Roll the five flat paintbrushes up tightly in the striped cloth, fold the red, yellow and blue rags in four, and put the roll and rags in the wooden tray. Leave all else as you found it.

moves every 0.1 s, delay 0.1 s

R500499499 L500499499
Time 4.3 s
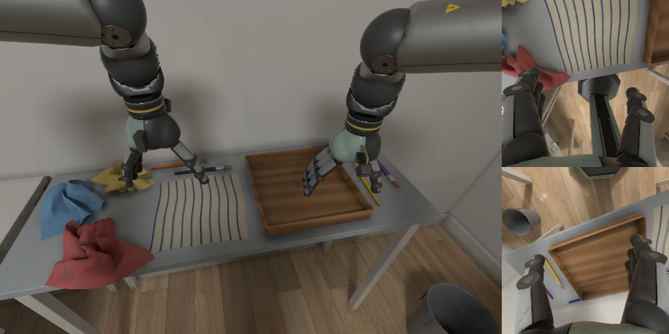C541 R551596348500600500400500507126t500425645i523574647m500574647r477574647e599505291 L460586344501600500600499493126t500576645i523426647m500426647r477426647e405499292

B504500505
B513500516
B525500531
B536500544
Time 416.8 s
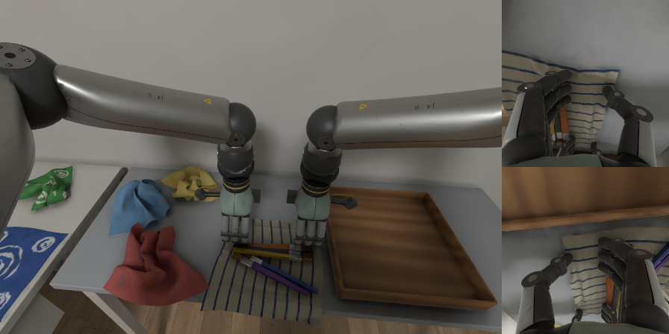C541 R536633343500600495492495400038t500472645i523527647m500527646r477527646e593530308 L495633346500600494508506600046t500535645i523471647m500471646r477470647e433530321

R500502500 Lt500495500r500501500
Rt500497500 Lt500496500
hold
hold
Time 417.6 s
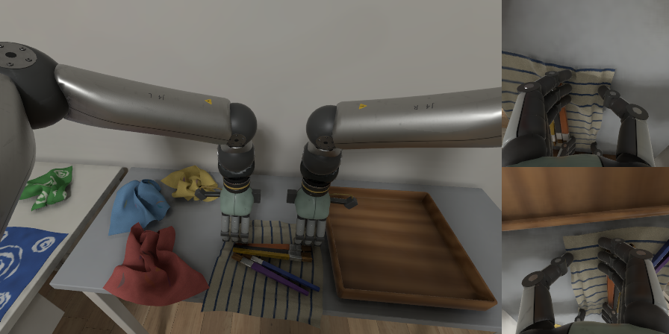C541 R536634344500600495492495400037t500472645i523527647m500527646r477527646e592530308 L495633346499600495508505600039t500529645i523471647m500471646r477470647e433530321

R500495499t500486500i500508500m500508500r500508500 Lt500501500
R499488498500500500500t500486500i500510500m500511500r500511500
R498481494502500500500t500490500i500511500m500511500r500511500 Lt500502500
R495482484506500500500t500492500i500511500m500511500r500511500 Lt500503501
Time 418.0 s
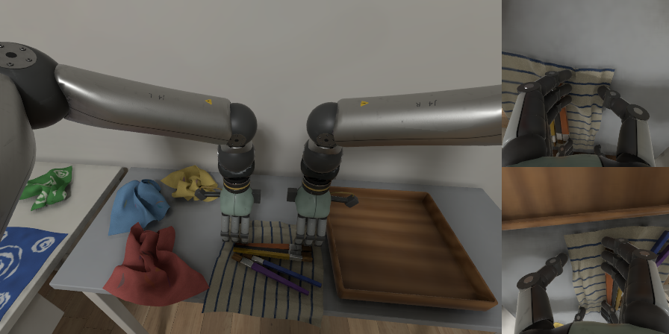C541 R536631343500600495492495400056t500461645i523534647m500534646r477534646e593529307 L495633345499600494508506600039t500528644i523471647m500471646r477471646e433530321

R491489474509500499500i500508500m500508500r500508500
R489493468510500499500 Lt500503501
R489494467511500499500
R489495467511500499500e497490497 Lt500503501
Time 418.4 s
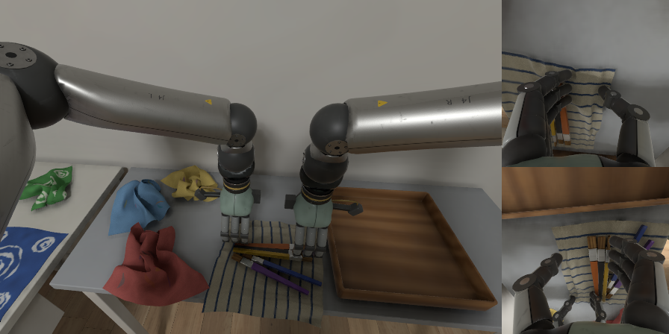C541 R533626334500600506492506401073t500454645i523544647m500545646r477545646e597525304 L494633345499600494508506600040t500529645i523471647m500471646r477471646e433530321

R489495467511500499500
R489496468511500499500
R490499468510500499500 Lt500504501
R493506475506500499500
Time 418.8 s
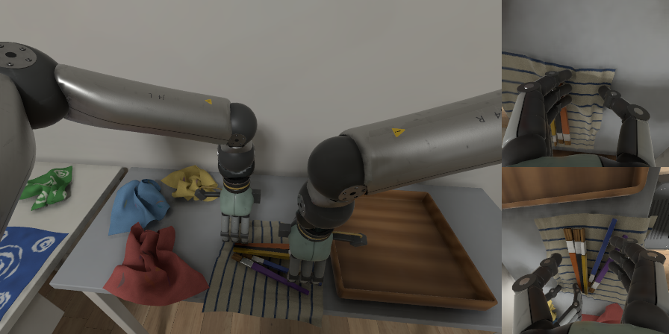C541 R529624321501597523492523403074t500453645i523545647m500545646r477545646e593520304 L495633345499600494508506600040t500530645i523471647m500471646r477471646e433530322

R497515484
R499516492
R500512497
R500506499
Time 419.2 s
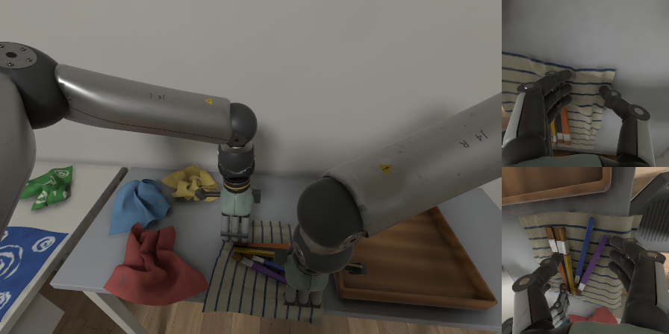C541 R527629313502596528492529404074t500453645i523545647m500545646r477545646e587522307 L495633346499600494508506600041t500530645i523471647m500471646r477471646e434530322

hold
hold
R500499501
R500499504
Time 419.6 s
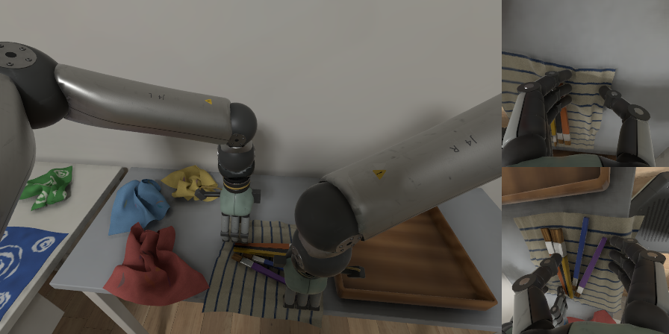C541 R527630313502596528492528404074t500453645i523545647m500545646r477545646e586524308 L495633346499600494508506600041t500530645i523471647m500471646r477471646e433530321

R501499509501500500500
R502499513e505500498 Lt500504501
R502499516e507500498
R502499517e507503499
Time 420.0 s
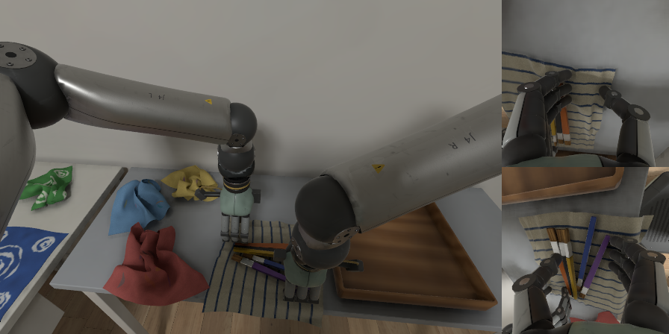C541 R527630317502596529492529405074t500453645i523545647m500545646r477545646e588524307 L495633346499600494508506600041t500530645i523471647m500471646r477471646e433530321

R502499516e506502499
R502499514
R502499510 Lt500503500
R501499506
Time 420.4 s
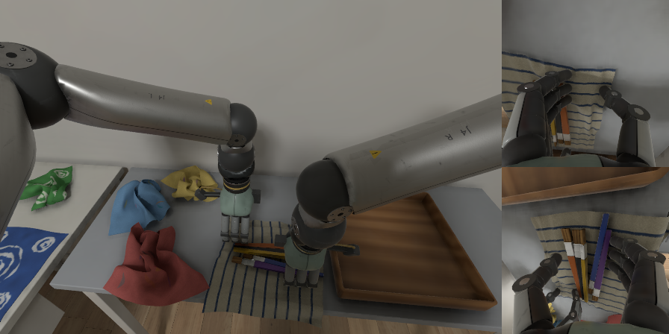C541 R528630324502596529492529405074t500453645i523545647m500545646r477545646e590524307 L495633346499600494508506600042t500531645i523471647m500471646r477471646e433530321

hold
hold
hold
hold
R500500500499500500500t500497500i500502500m500502500r500502500
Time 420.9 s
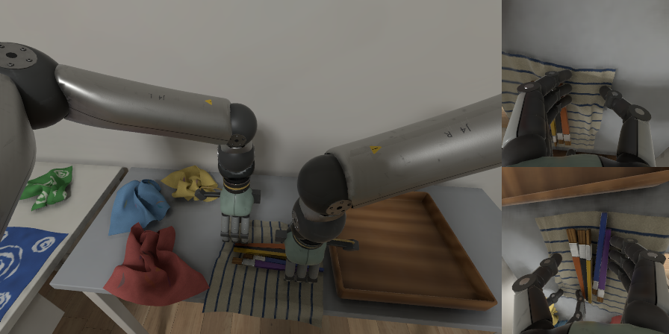C541 R528630326502596529492529405074t500453645i523545647m500545646r477545646e591524306 L495633345499600494508506600042t500531645i523471647m500471646r477471646e433530321

R500501500497500500500 Lt500502501
R500502501494500500500t500498500
R500503502492500501500
R500503503490499501500
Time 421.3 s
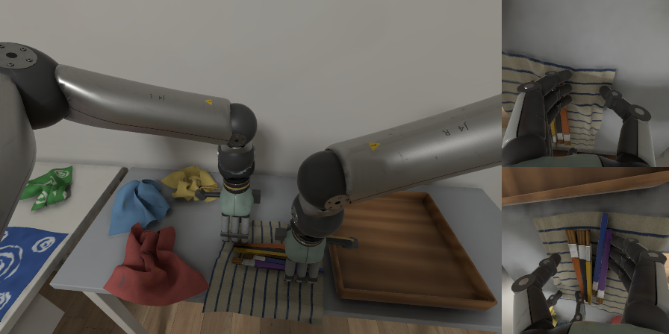C541 R528631326502597524492524403078t500451645i523547647m500547646r477547646e591525307 L495633346499600494508506600042t500531645i523471647m500471646r477471646e433530322

R500504503488500501500
R500504502488500501500
R500503501490500501500 Lt500502501
R500502501493500501500
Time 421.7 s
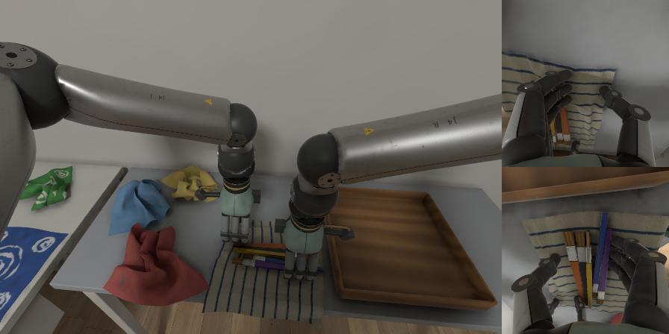C541 R528633327501600508493508401078t500451645i523547647m500547646r477547646e593528307 L495633346499600494508506600042t500531645i523471647m500471646r477471646e433530321

R500501500496500500500
hold
R500500499
hold
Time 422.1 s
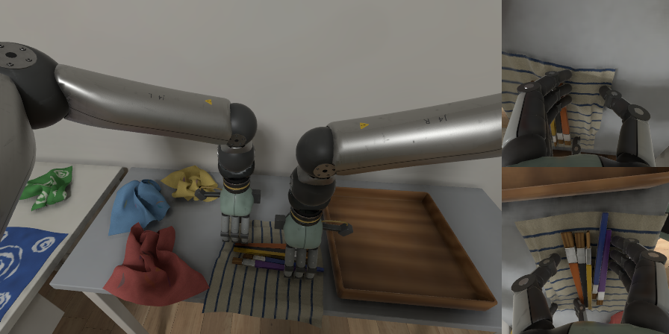C541 R528633327500600501493501400078t500451645i523547647m500547646r477547646e593529307 L495633345499600494508506600041t500531645i523471647m500471646r477471646e433530321

hold
Lt500502501
hold
hold
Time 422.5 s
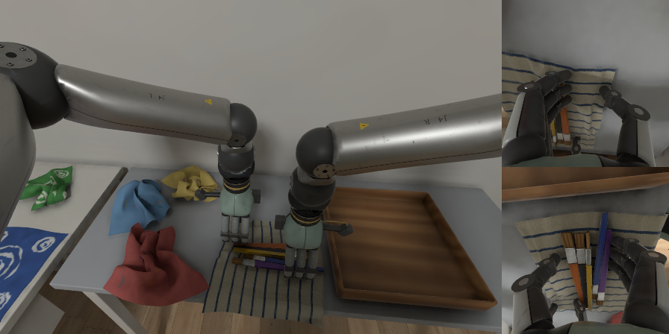C541 R528633327501600501493501400078t500451645i523547647m500547646r477547646e593529307 L495633346499600494508506600041t500531645i523471647m500471646r477471646e433530321

hold
R500500498500500501500t500504500i500497500m500497500r500497500
R500500497t500505500i500495500m500495500r500495500
R500500496m500495500r500495500
R499499496t500503500i500495500m500495500r500495500 Lt500502500
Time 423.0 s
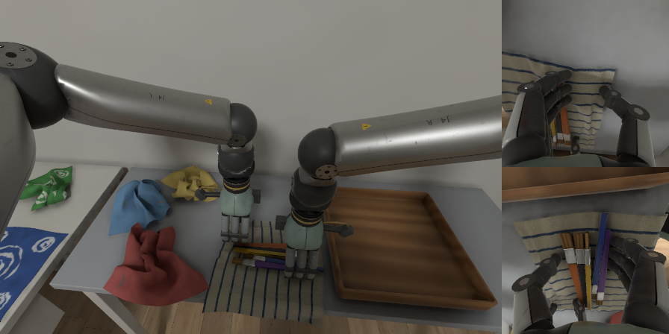C541 R528633327500600501492501400074t500454645i523545647m500545646r477545646e593530307 L495633346499600494508506600041t500531645i523471647m500471646r477471646e433530321

R499499496t500503500i500496500
R500499496500501500500t500503500i500498500
Rt500514498i500493499m500493499r500493499
Rt500524496i500488499m500487499r500487499
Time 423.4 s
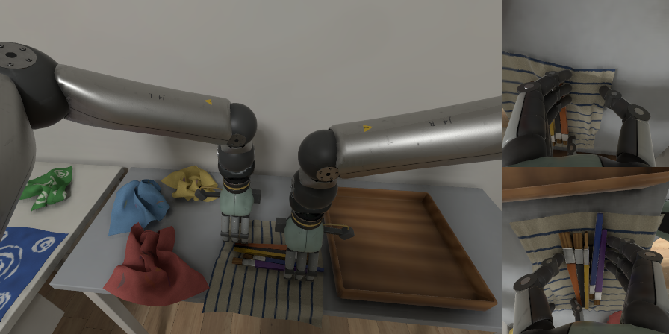C541 R528633326500600501492501400066t500457645i523540647m500540646r477540646e594530307 L495633346499600494508506600041t500531645i523471647m500471646r477471646e433530321

Rt500499500i500501500m500501500r500501500
Rm500504501
Rt500488502m500506501r500506501 Lr500499501
R500502499t500490501i500502500m500503500r500503500
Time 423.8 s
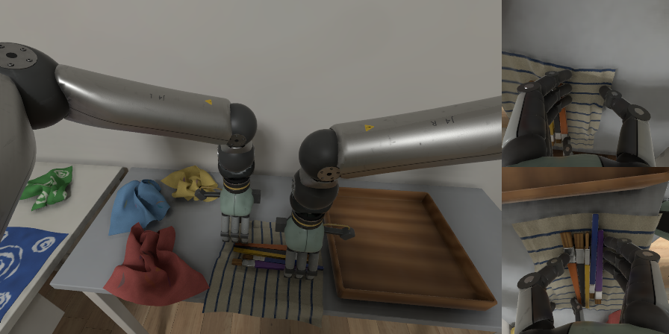C541 R528633326500600501492501400055t500465644i523538646m500537646r477537646e594529307 L495633346499600494508506600042t500531645i523471647m500471646r477472646e433530322

Rt500492501m500501500r500501500
Lt500501501
Rt500496500m500499500r500499500
hold
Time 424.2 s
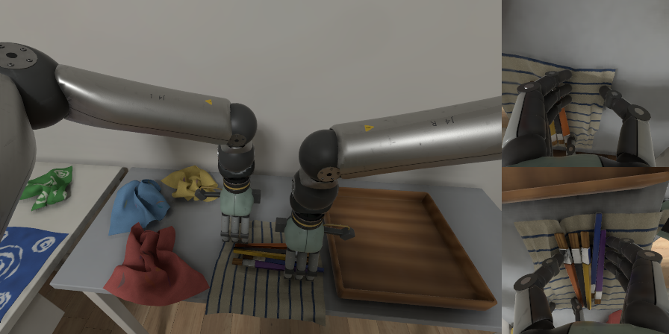C541 R528633326500600502492502400067t500456645i523539646m500540647r477540647e594530307 L495633346499600494508506600041t500531645i523471647m500471646r477471647e433530322

Rt500500499
Rt500502500
Rt500503500
Rt500503500
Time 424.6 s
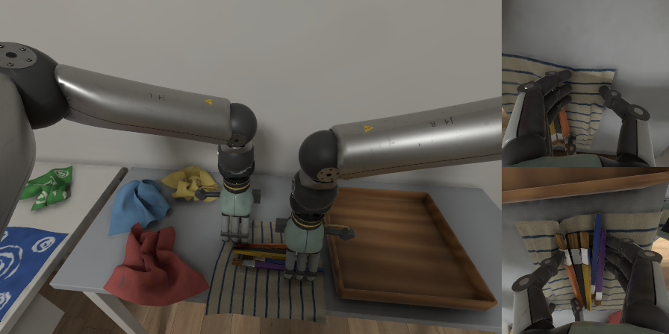C541 R528633325500600501492501400068t500454645i523539646m500540647r477540647e594530307 L495633346499600494508506600041t500530645i523471647m500471646r477471647e433530321

Rt500503500
Rt500503500
Rt500503500
Rt500503500 Lt500502500
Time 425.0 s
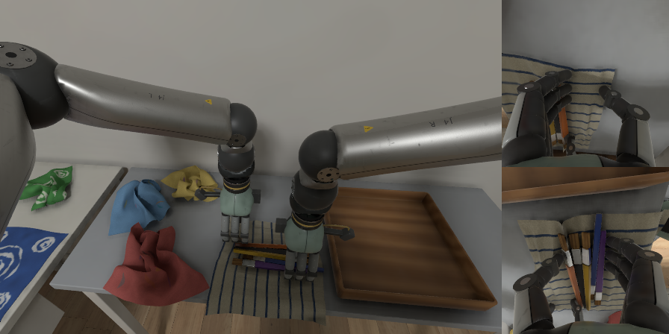C541 R528633325500600501492501400065t500457645i523540646m500540647r477539647e594530307 L495633346499600494508506600041t500530645i523471647m500471646r477471647e433530321

Rt500503500
hold
hold
Rt500500501
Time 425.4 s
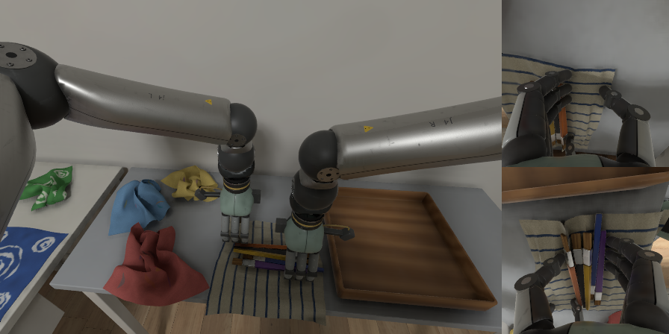C541 R528633325500600501492501400063t500459645i523540646m500540647r477539647e594530307 L495633346499600494508506600041t500531645i523471647m500471646r477471647e433530321

Rt500499500
hold
hold
hold
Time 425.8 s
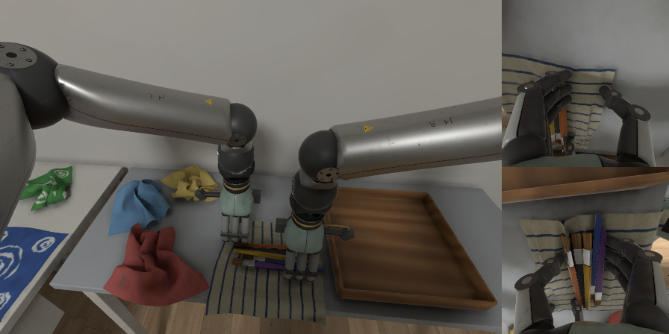C541 R528633325500600501492501400063t500459645i523540646m500540647r477539647e594530307 L495633346499600494508506600041t500531645i523471647m500471646r477471647e433530321

R500498500t500499500i500501500m500501500r500502500
R500496501
R500492502t500499500
R500490502i500501500m500501500
R500487503
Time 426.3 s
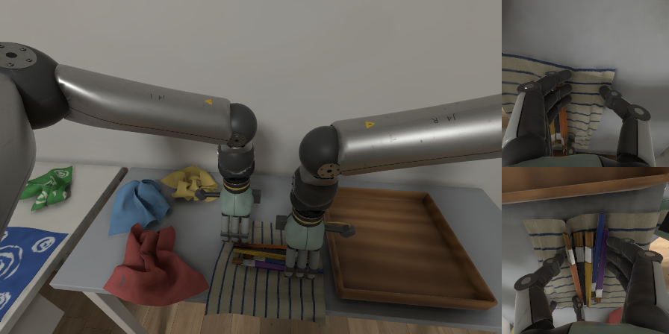C541 R528631326500600501492501400064t500458645i523540646m500540647r477541647e594529307 L495633345499600494508506600041t500531645i523471647m500471646r477471647e433530321

R501487504499500500500
R503491507
R506497511498500500500
R507500513498500500500e499499500 Lt500501501
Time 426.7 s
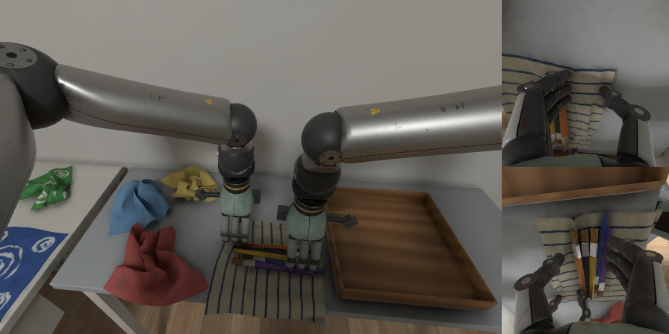C541 R529627329500600500492500400065t500458645i523541646m500540647r477541647e595527306 L495633346499600494508506600041t500531645i523471647m500471646r477471647e433530321

R507501513498500500500
R506500513
R507501513498500500500
R507501513
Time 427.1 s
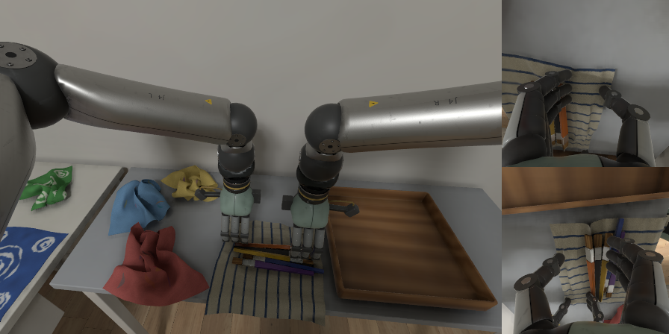C541 R532628335500600497492497400065t500458645i523541646m500540647r477541647e594526306 L495633346499600494508506600041t500531645i523471647m500471646r477471647e433530321

R506501512498500500500
R506500511
R505500509499499500500
R504500506
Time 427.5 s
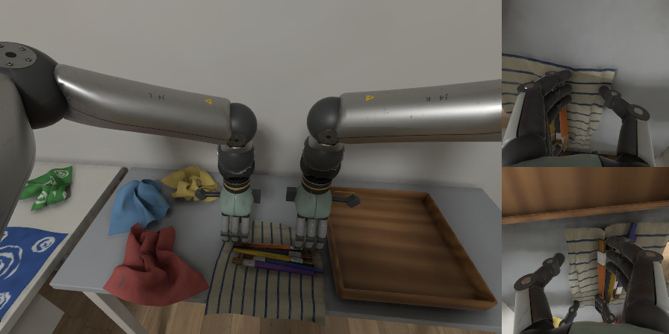C541 R535628341499600494492494401065t500458645i523541646m500540647r477541647e594527306 L495633345499600494508506600041t500530645i523471647m500471646r477471647e433530321

R502500503 Lt500502501
hold
R500499500
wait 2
Lt500502500
Rt500502500i500498500m500498500r500498500
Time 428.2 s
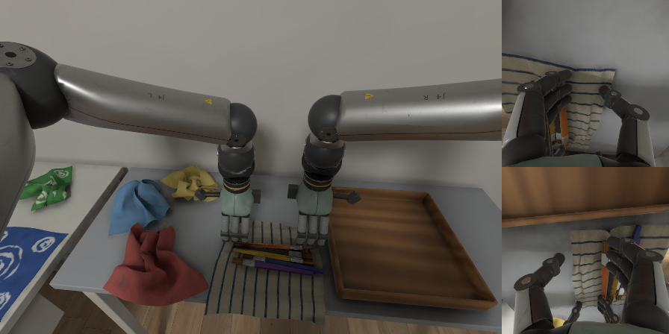C541 R536628342499600494493494400065t500458645i523541646m500540647r477541647e593528306 L495633345499600495508506600041t500531645i523471647m500471646r477471647e433530321

R500499499500501500500t500505500i500495500m500495500r500495500
Rt500509500i500491500m500491500r500491500
Rt500511500i500489500m500489500r500489500
R500499499t500512500i500489500m500489500r500489500
Rt500512500i500488500m500489500r500488500
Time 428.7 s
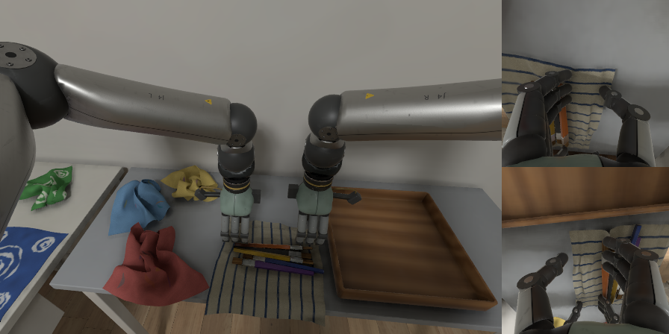C541 R536628342499600493492493401050t500465645i523533646m500533647r477533647e593528306 L495633345499600494508506600041t500531645i523471647m500471646r477471647e433530321

R500498499i500493500m500493500r500492500
Rt500509498i500496499m500495499r500496499
Rt500501500i500499500m500499500r500499500
R499499498t500503500i500496500m500496500r500497500
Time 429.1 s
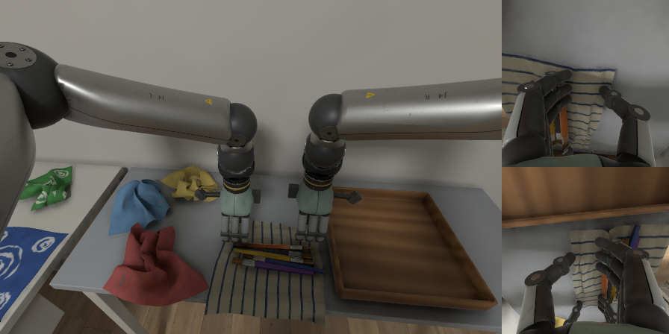C541 R536628342499600493492493401029t500476645i523523646m500523647r477523646e594527306 L495633345499600494508506600041t500531645i523471647m500471646r477471647e433530321

Rt500508498i500496499m500495499r500496499
R500501499t500521492i500490497m500489497r500489497
R500503499t500500501i500499500m500499500r500499500
R500505499t500504499i500498500m500497500r500498500
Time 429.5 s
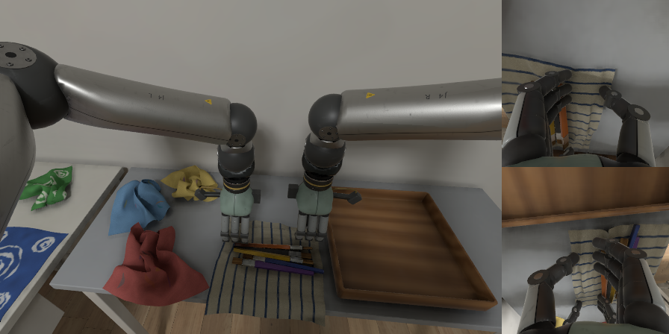C541 R536628342499600494492493401015t500485643i523518645m500517645r477518645e594528306 L495633345499600494508506600041t500531645i523471647m500471646r477471647e433530321

R500505499t500490504i500503502m500504502r500503502
R500505500t500493502m500503501r500502501
R500505500i500502501
R500505499
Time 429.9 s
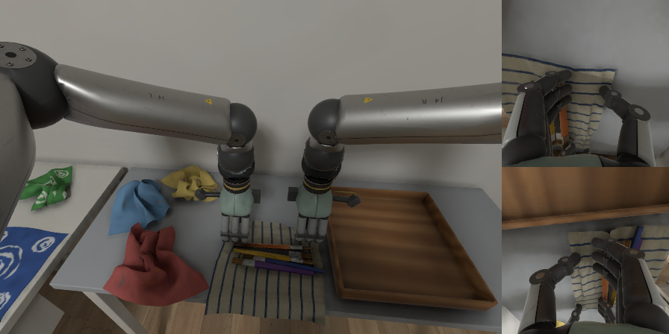C541 R536630342499600493492493401018t500482644i523518646m500518646r477518646e593529307 L495633345499600494508506600041t500531645i523471647m500471646r477471647e433530321

R500505499
R500505499
R500504499
R500502499
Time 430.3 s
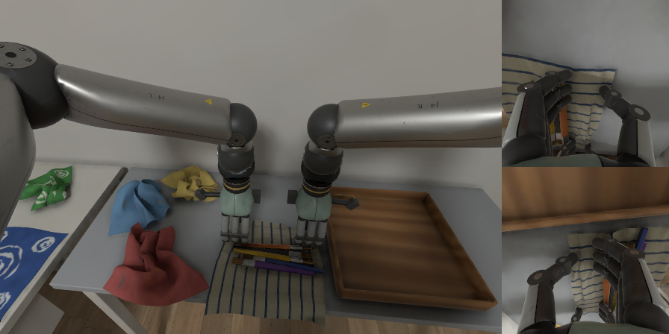C541 R536633342499600493492493401022t500480645i523519646m500519647r477519646e593530307 L495633345499600494508506600041t500531645i523471647m500471646r477471647e433530321

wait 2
R499500499
R499501499
R500502499
Rt500499501
hold
R500501499500500499500 Lt500501501
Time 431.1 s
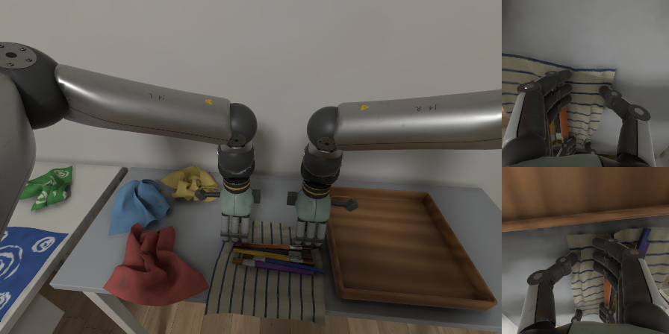C541 R536634342499600494492494401021t500480644i523519646m500519647r477519646e593531308 L495633346499600494508506600041t500531645i523471647m500471646r477471647e433530321

hold
Rt500498501
hold
Rt500494501i500504500m500503500r500504500
R500501501500500501500t500489501i500507500m500507500r500507500 Lt500501500
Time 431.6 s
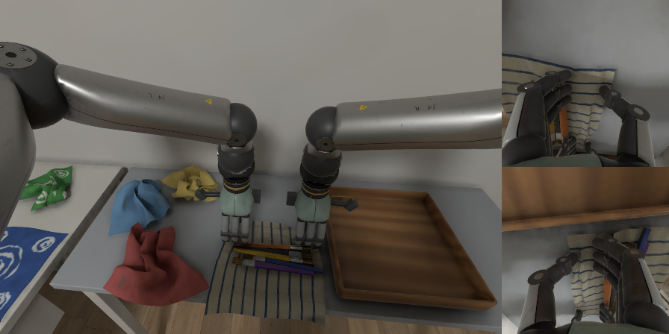C541 R536633342500600494492494401021t500480645i523519646m500519647r477519646e593531308 L495633346499600494508506600041t500531645i523471647m500471646r477471647e433530321

R501501502t500486501i500508500m500508500r500508500
R501501503t500487500
R501501503t500489500
R500502502
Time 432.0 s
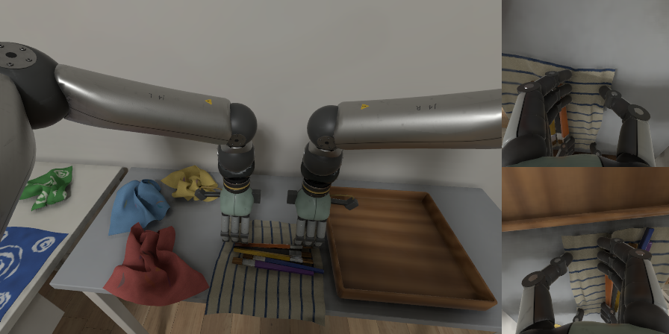C541 R536633343499600495492495400039t500470645i523527647m500527647r477527646e593531308 L495633346499600494508506600041t500531645i523471647m500471646r477471647e433530321

R500502502
Rt500497501
hold
R501501500t500499501
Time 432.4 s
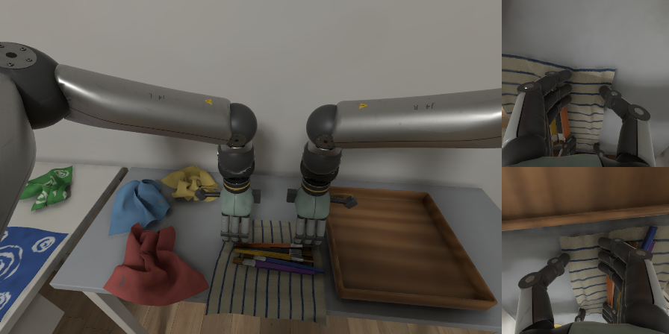C541 R536634344499600495492495400043t500467645i523527647m500527647r477527646e593531308 L495633346499600494508506600041t500531645i523471647m500471646r477471647e433530322

hold
Rt500500501
Rt500500501
Rt500501501
hold
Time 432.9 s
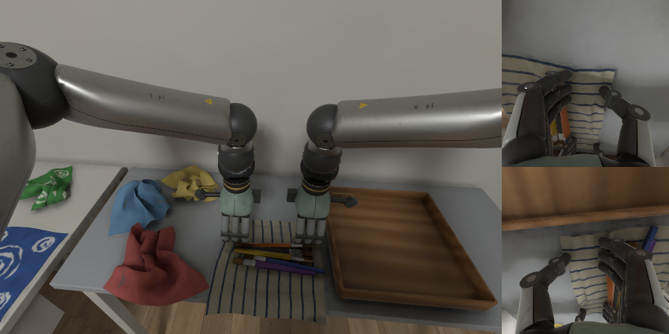C541 R536633345499600495492495400042t500468645i523527647m500527647r477527646e593531308 L495633346499600494508506600041t500531645i523471647m500471646r477471647e433530321

Rt500501500
Rt500501500
Rt500502500
hold
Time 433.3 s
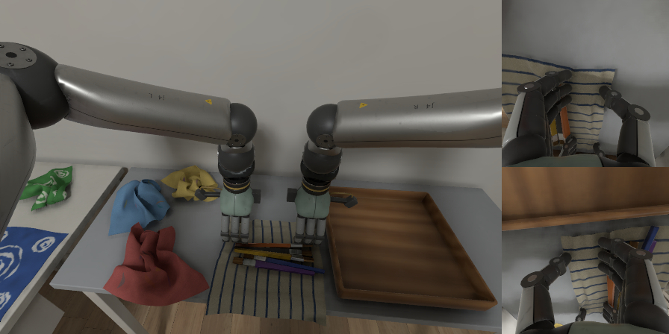C541 R536633345499600495492495400041t500469645i523527647m500527647r477527646e593531308 L495633346499600494508506600041t500531645i523471647m500471646r477471647e433530321

Rt500502500
hold
Rt500502500
hold
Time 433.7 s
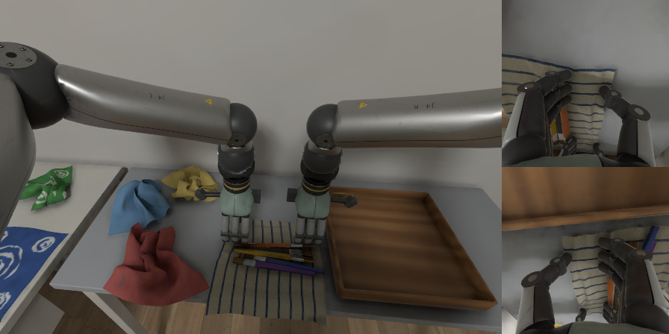C541 R536633345499600495492495400040t500470645i523527647m500527647r477527646e593531308 L495633346499600494508506600041t500531645i523471647m500471646r477471647e433530321

hold
hold
hold
hold
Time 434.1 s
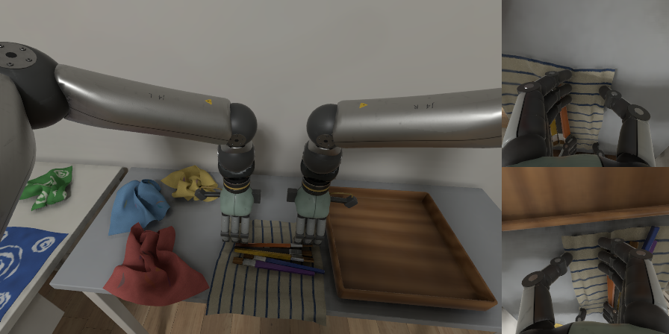C541 R536633345499600495492495400039t500471645i523527647m500527647r477527646e593531308 L495633346499600494508506600041t500531645i523471647m500471646r477471647e433530321

Rt500501499
hold
hold
hold
hold
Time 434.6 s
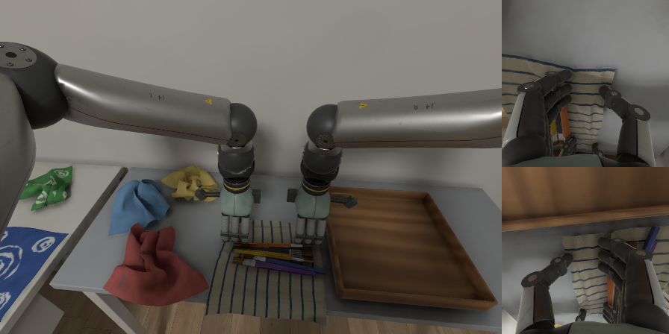C541 R536634344499600495492495400038t500472644i523527647m500527647r477527646e593531308 L495633346499600494508506600041t500531645i523471647m500471646r477471647e433530321

Rt500500501
Rt500499501
hold
hold
hold
Rt500499501
hold
Rt500498501
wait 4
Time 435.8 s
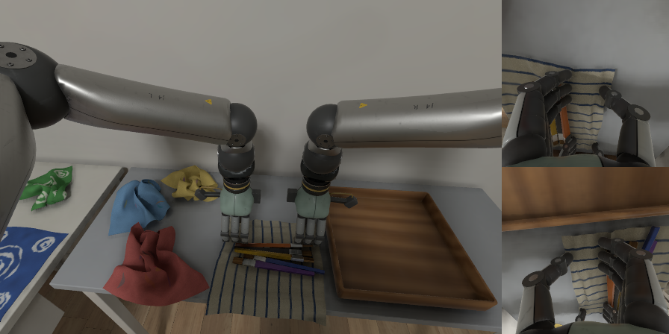C541 R536633344499600495492495400038t500472645i523527647m500527647r477527646e593531308 L495633346499600494508506600041t500531645i523471647m500471646r477471647e433530321

hold
R500502499500500500500t500497500 L500502499501501500500
R500503499501500500500 L500503498
R500503498501500500500 L499503498502500499500t500502501
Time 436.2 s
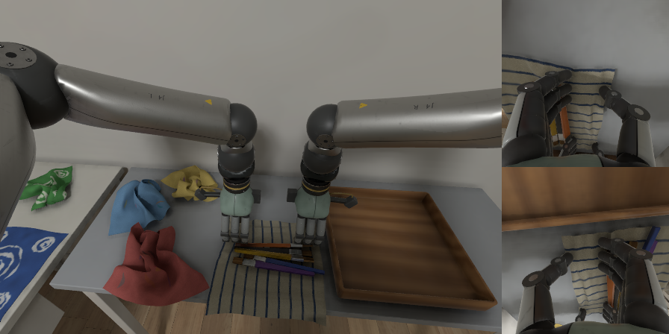C541 R536633345499600495492495400038t500472645i523527647m500527647r477527646e593531308 L495633346499600495508505600041t500530645i523471647m500471646r477471647e433530321

R500502498501500500500
Rt500497501 L500502499501500500500
L500502499r500500499
hold
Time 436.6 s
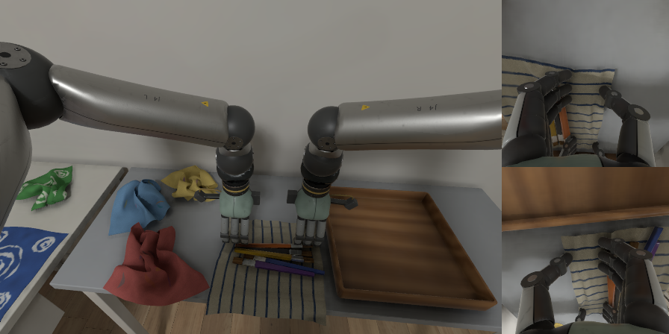C541 R536634344499600497492497400039t500471644i523527647m500527647r477527646e594531308 L495633346500600498508502600041t500531645i523471647m500471646r477471647e432530321

L499502499499500500500
hold
hold
Rt500500501i500498500m500498500r500498500 Lt500498501i500502500m500501501r500501501
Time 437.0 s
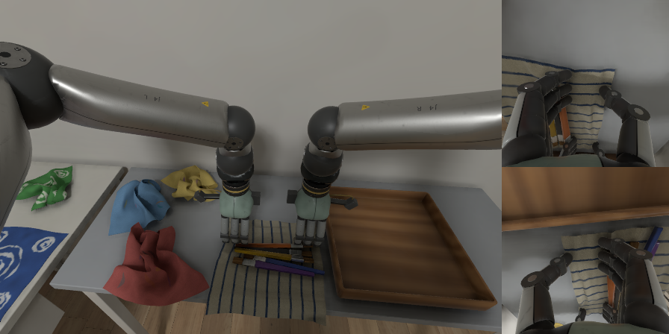C541 R536634344499600497492497400039t500471645i523527647m500527647r477527646e594531308 L495633346500600498508502600041t500531645i523471647m500471646r477472646e432530321

Rt500504500i500495500m500495500r500495500 Lt500495500i500505500m500504501r500504501
Rm500495500 Lt500494500i500505500
R500502498t500505500i500495500m500495500r500495500 L500503498t500494500i500505500m500506500r500505500
Ri500495500m500495500r500495500 Lt500494500i500505500m500506500r500506500
